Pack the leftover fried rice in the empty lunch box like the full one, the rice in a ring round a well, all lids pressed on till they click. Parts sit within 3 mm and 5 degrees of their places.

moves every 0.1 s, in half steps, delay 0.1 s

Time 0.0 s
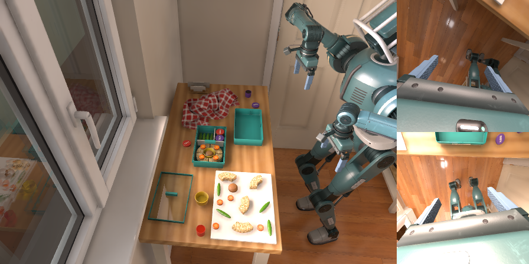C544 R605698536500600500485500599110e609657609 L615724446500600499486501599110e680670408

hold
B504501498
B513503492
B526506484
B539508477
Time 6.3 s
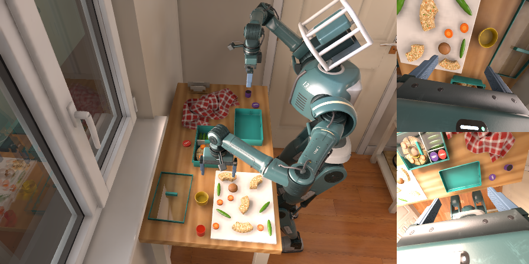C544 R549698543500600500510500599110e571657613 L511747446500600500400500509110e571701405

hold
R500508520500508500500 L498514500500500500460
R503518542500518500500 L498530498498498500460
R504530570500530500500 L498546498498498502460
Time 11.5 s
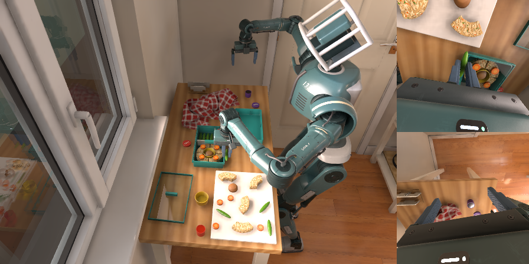C544 R556736633500600500600500509110e624695659 L522754481500600500400500507014e560704415

L537500622
L537500622
L537500622500502502500
L535500623
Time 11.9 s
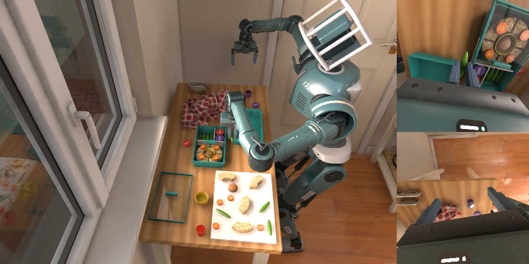C544 R556736633500600500600500509110e624694659 L530754508500600499400500507014e547705434

L535500625
L537500622
L537500620
L534504615
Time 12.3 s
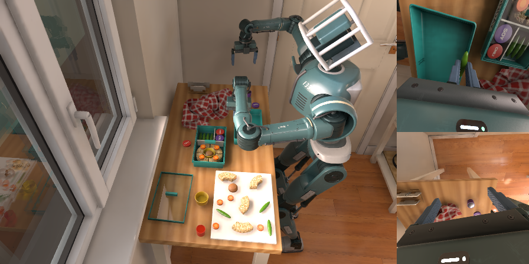C544 R556736633500600500600500509110e624694659 L539754539500600499400500508014e539706466

L530510601502502500500
L520520562
L507528525
L501520506
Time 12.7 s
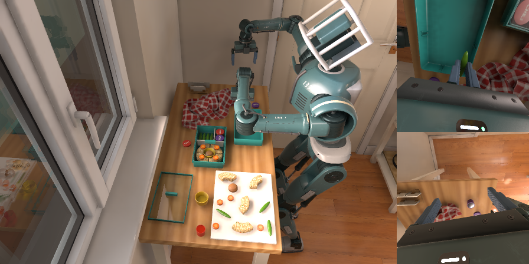C544 R556736633500600500600500509110e624694659 L543758554500600499400500508014e540707481

L500508502
hold
hold
hold
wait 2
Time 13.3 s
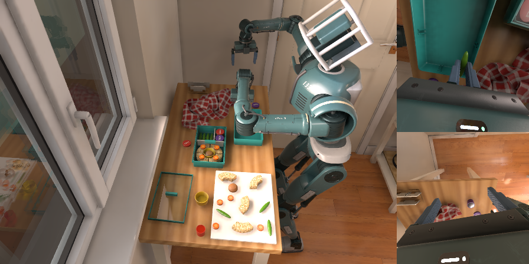C544 R556736632500600500600500509110e625694659 L543759554500600500400500509014e540708481

L500516502
L502534504502498500500
L502544504
L500544500
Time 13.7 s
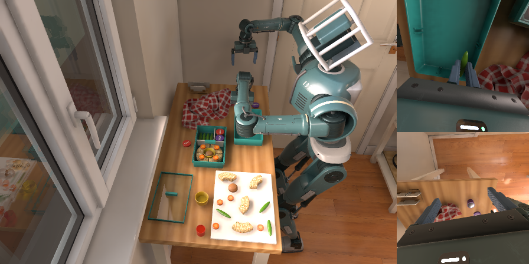C544 R556736633500600500600500509110e625694659 L544764555500600500400500508014e540710481

L500536500
L500522500
L500510500
hold
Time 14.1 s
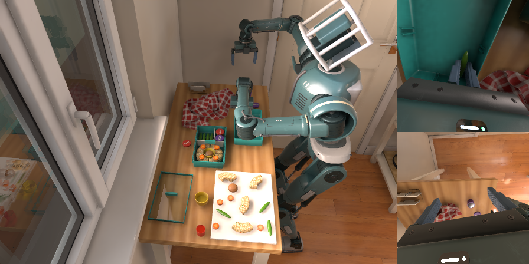C544 R556736633500600500600500509110e625694659 L544771555500600500400500508014e541714481

L498500500
hold
L500500500500500500505
hold
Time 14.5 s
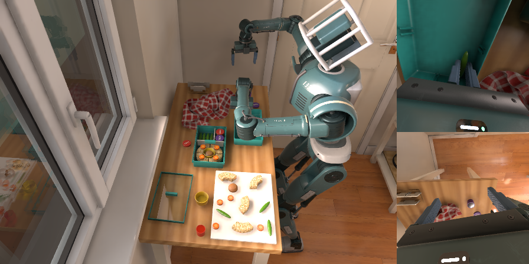C544 R556736633500600500600500509110e625694659 L543771555500600500400500508014e541714481

L500496500
L500478500
L500454498
L501436494
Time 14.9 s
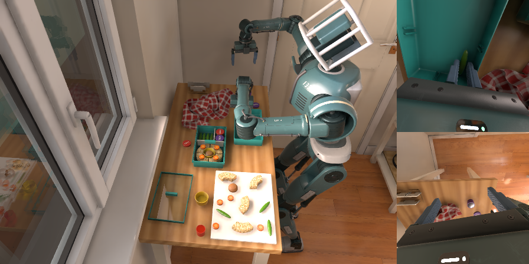C544 R556736633500600500600500509110e624694659 L543766554500600500400500508019e541711481

L502428486500502500510
L504448451500508498500
L506472415500514498500
L507490390500516500500
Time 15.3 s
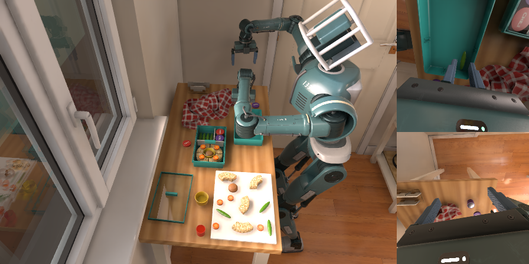C544 R556736633500600500600500509110e625694659 L544755547500600501401500512029e539706476

L510498380500516500500
L511502376498518498500
L511502376498518498500
L511502376500518498500
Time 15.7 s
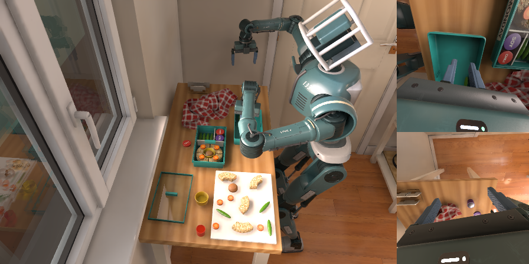C544 R556736633500600500600500509110e625694659 L547754521500600501403500525029e541706451

L512502378500518498500
L512502378498518498500
L510502378498518500500
L509502376498518500500
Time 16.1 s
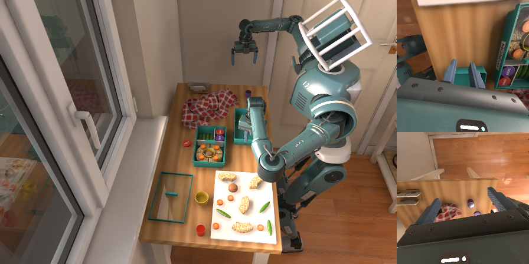C544 R556736633500600500600500509110e625694659 L549754490500600501408500539029e559706417

L511502376498518498500
L512502378500518498500
L510502378500518498500
L510500378498518498500
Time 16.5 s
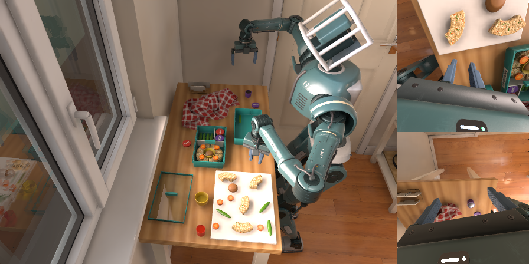C544 R556736632500600500600500509110e625694659 L552754463500600501414500552029e586702397

L510500380500518498500
L510502380500518500500
L510502378500518500500
L509506388498516500500e588486495
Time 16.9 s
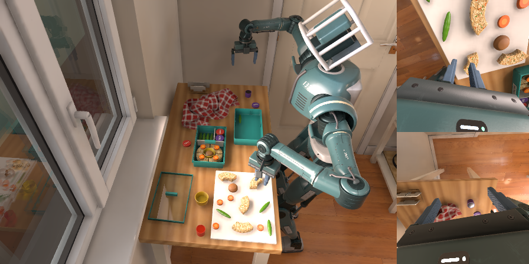C544 R556736633500600500600500509110e625694659 L554754439500600501421500561029e607698391

L509512406498514498500
L505522443500510500500
L501530476500504500500
L499522494
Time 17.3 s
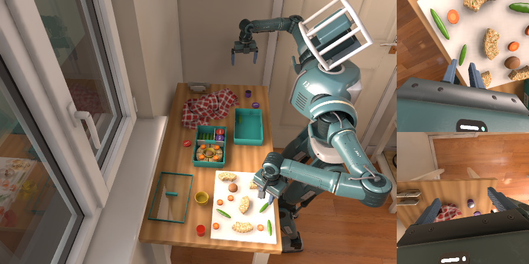C544 R556736632500600500600500509110e625694659 L556759421500600501426500568029e623695391

hold
hold
hold
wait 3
L500522500500500500497
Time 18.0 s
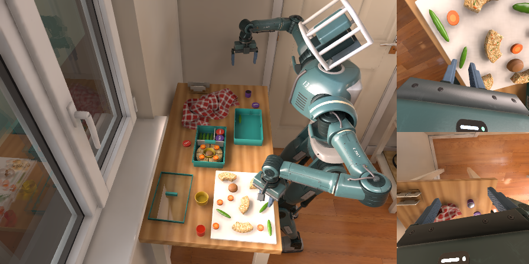C544 R556736633500600500600500509110e625694659 L556760421500600500426500568029e622695391

L500542500498500502500
L500544500498500502497
L500536500
L500520500500500500497
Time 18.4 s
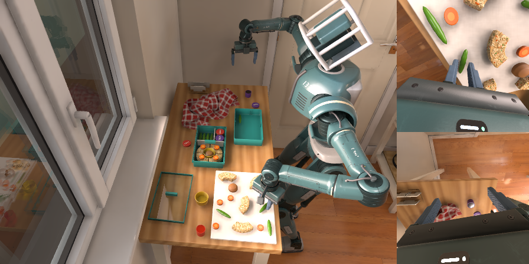C544 R556736632500600500600500509110e625694659 L556768421500600499427500568023e621695391

hold
L500500500500500500497
hold
L500498500500500500497
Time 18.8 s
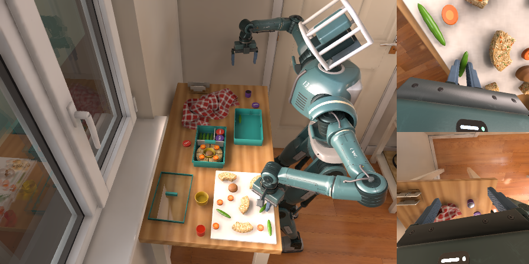C544 R556736633500600500600500509110e625694659 L556769421500600499427500568017e620695391

hold
L500500500500500500497
hold
hold
L500496500
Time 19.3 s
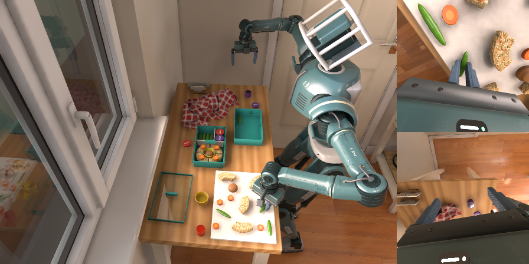C544 R556736633500600500600500509110e625694659 L556769421500600499427500568014e620695391

L500478500
L500456500
L501438508
L500432520500496500500
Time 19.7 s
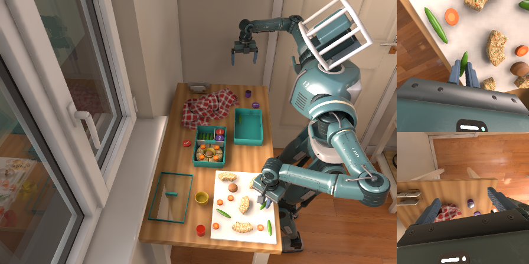C544 R556736632500600500600500509110e625694659 L556760422500600500426500568014e622695391

L498452555500492500500
L497478589500488500500
L495492611500484500500
L496498617498482500500
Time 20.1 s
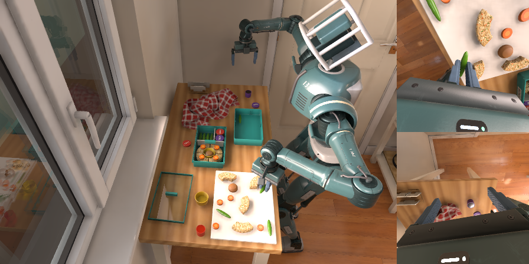C544 R556736633500600500600500509110e625694659 L555754436500600500422500562014e616696391

L496500619500482500500
L496500619500482500500e369522534
L496500619500482500500
L494500622500482502500
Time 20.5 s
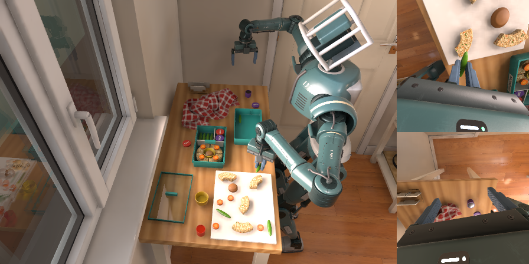C544 R556736632500600500600500509110e624694659 L554754463500600499414501551014e590702395

L496500619502482502500
L496500621502482500500
L496500621502482500500e395508611
L497500623502482502500
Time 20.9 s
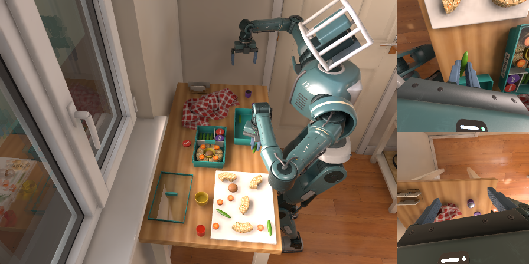C544 R556736632500600500600500509110e624694659 L553754493500600499407501538014e556706420

L497498623500482502500
L496500621500482500500
L496500621502482500500
L496500621502482502500
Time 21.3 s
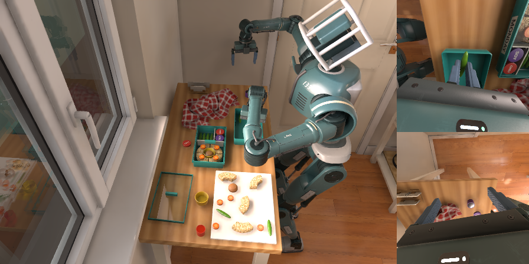C544 R556736633500600500600500509110e624694659 L552754517501600499404501526014e544707441

L496500621502484502500
L496500619502484500500
L495504609502484500500
L497512593502486502500
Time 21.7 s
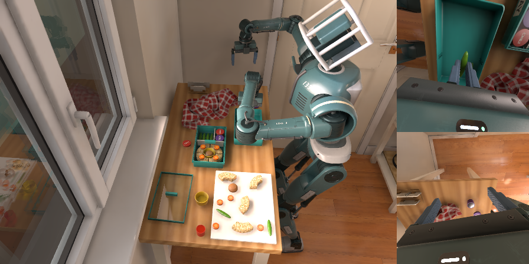C544 R556736633500600500600500509110e624694659 L551754546501600499401501512014e539707474

L497522557
L497528525
L497520506502498500500
hold
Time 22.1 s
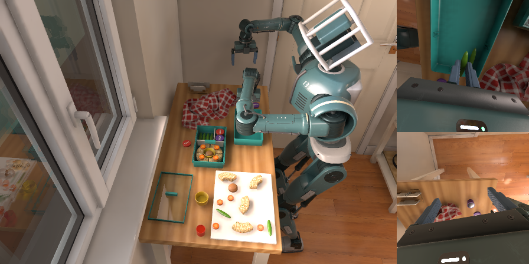C544 R556736632500600500600500509110e624694659 L551759554500600499400500509014e540708482

hold
hold
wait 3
L502514500502502500500
L502528500
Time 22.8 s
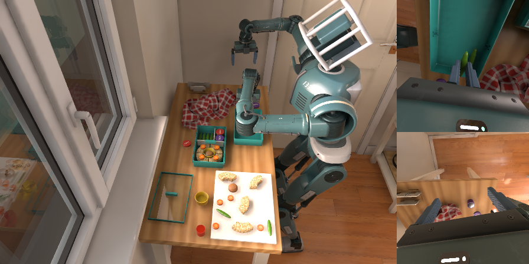C544 R556736633500600500600500509110e625694659 L551759554500600500400500508014e540709481

L500536500
L500540502502500500500
L500536500
L500528500
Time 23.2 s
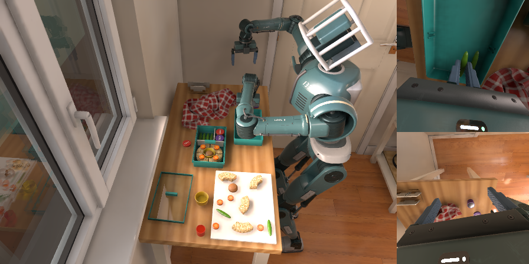C544 R556736633500600500600500509110e625694659 L551767554500600501400500509014e541713481

L498520500
L492510501
L486502502
L484500502
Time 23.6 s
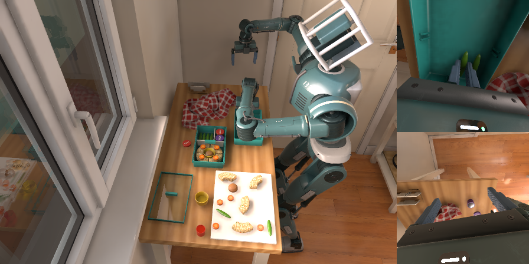C544 R556736633500600500600500509110e625694659 L550771554500600501400500509014e541715480

L486500502
L490500501
L494500501
hold
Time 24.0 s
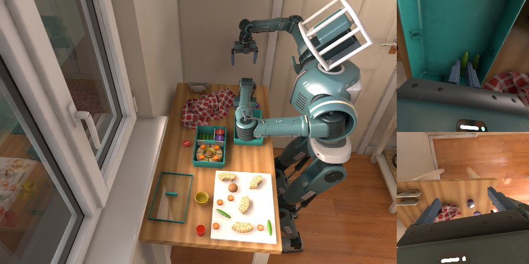C544 R556736633500600500600500509110e625694659 L547771554500600501400500509014e541715480

hold
L500500500500500500505
hold
L500498500
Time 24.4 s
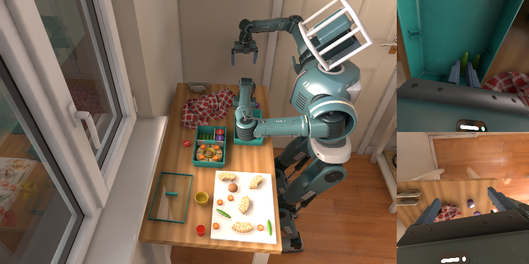C544 R556736633500600500600500509110e625694659 L547771554500600501400500509018e541715480

L502494500
L502486500
L502468500
L500450498
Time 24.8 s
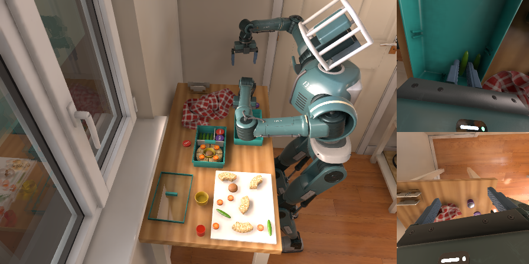C544 R556736633500600500600500509110e625694659 L547769554500600501400500509019e541713480

L499438490500498500500
L493434475498494500510
L484454435498486500500
L476482400500478500500
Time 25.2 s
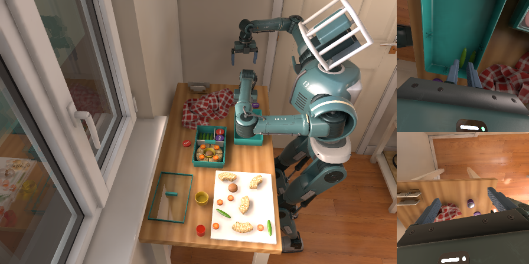C544 R556736633500600500600500509110e625694659 L547757552500600501400500507024e540707478

L472496381500474500500
L471500375500474498500
L471500375500474498500
L469502375500472500500
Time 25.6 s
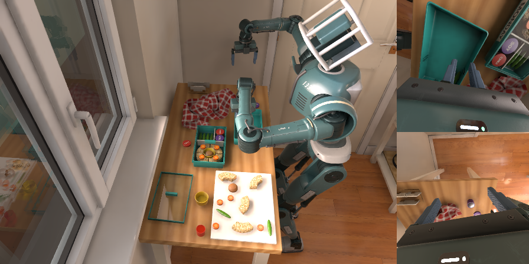C544 R556736632500600500600500509110e625694659 L541754527500600501401500489029e540707453

L469502375500472500500
L471500375500474500500
L471500375498474498500
L471502375498472498500
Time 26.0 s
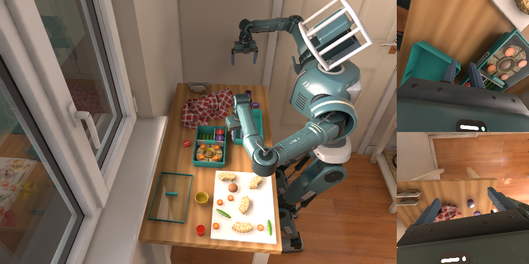C544 R556736633500600500600500509110e625694659 L534754496500600502406500466029e555706421

L469502379500472500500
L469500375500472500500
L471500375498474500500
L469500377498474500500
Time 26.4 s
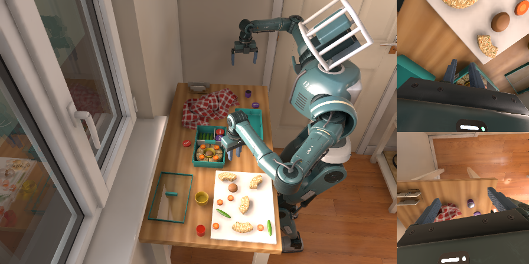C544 R556736632500600500600500509110e625694659 L528754471500600502414501449029e567705408

L469500377500472500500
L469500377500472500500
L469500375500472500500
L469502377500474500500
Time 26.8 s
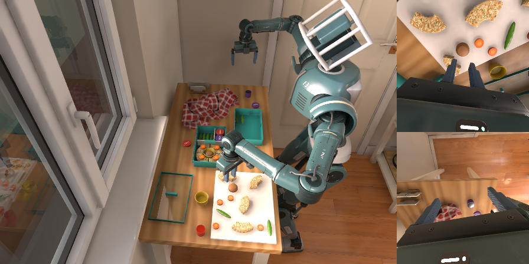C544 R556736632500600500600500509110e625694659 L521754440499600501428500430029e584703398

L473506388498476500500
L476512400498478500500e513490492
L484524437500486500500e508494497
L493530475500494500500
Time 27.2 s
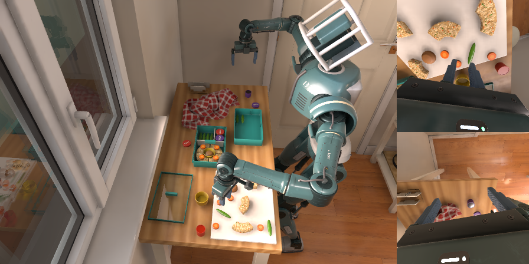C544 R556736632500600500600500509110e625694659 L516756416499600501442501419029e587702396

L498522496
hold
hold
hold
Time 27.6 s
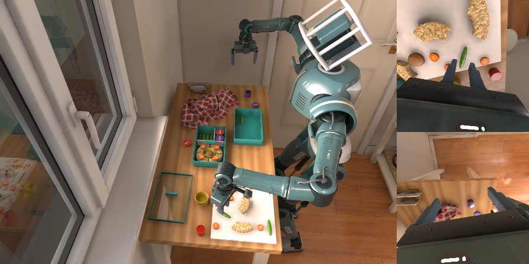C544 R556736633500600500600500509110e625694659 L515760415500600501443501418029e587703396

hold
hold
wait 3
L500522498498500500497
L498542498
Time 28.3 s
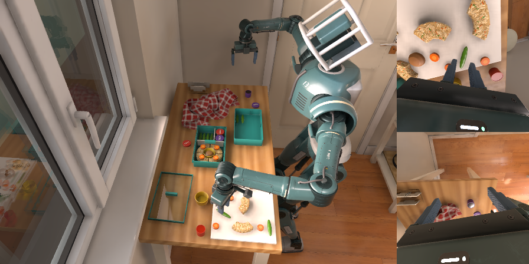C544 R556736633500600500600500509110e625694659 L515760415499600501443500418029e587703396

L500546498
L500536500500498500497
L500520500
L500506500500500500497
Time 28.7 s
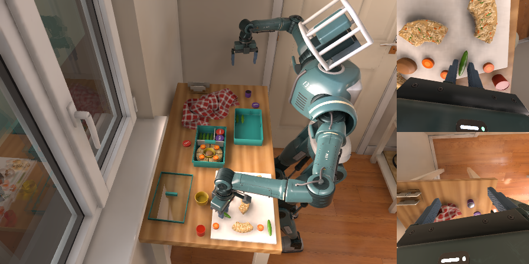C544 R556736632500600500600500509110e624694659 L515769414500600500443500418023e586704397

hold
L500500500500500500497
hold
L500500500500500500497
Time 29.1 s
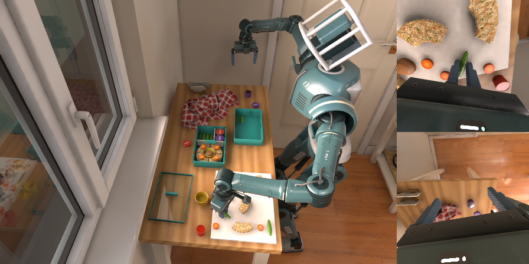C544 R556736633500600500600500509110e625694659 L515769414500600500443500418017e586705397

hold
L500500500500500500497
hold
L500496500
L500474500
L500450502
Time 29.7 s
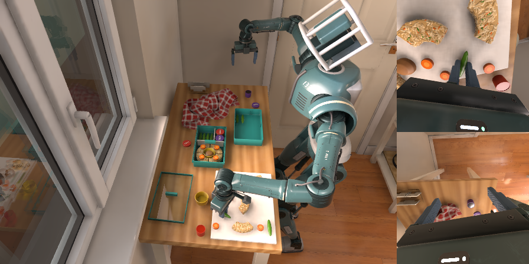C544 R556736633500600500600500509110e625694659 L515769414500600500443500418014e586705397

L503436512500504500500
L509432527500506500500
L520454562498514500500
L528482599498522500500
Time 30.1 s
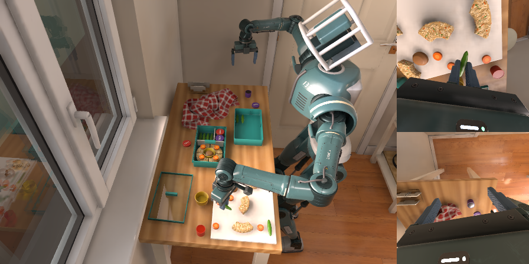C544 R556736632500600500600500509110e624694659 L516755419499600500440499420014e587702396

L534496619500526498500
L537500620500526498500
L537500620500526500500
L535500621502526500500e449504528
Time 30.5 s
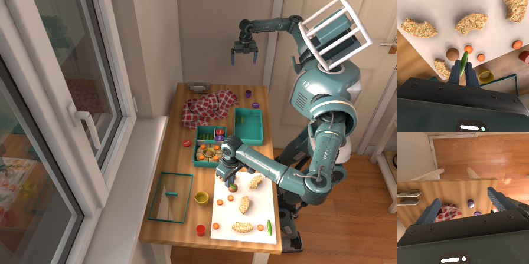C544 R556736633500600500600500509110e625694659 L523754442500600499427499431014e582703399

L535500625502528500500e438500538
L535500625500528500500
L535500625500528500500
L535498623500526500500
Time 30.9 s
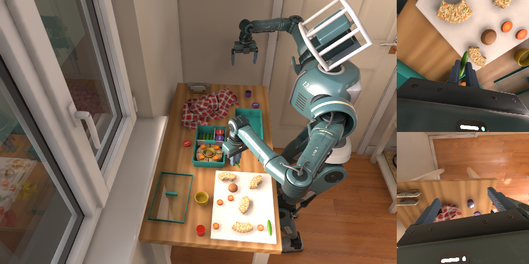C544 R556736632500600500600500509110e624695659 L531754473499600499413499450014e564705411

L537500622500526500500
L535500623502526500500
L535500623502526500500
L535500625500528500500
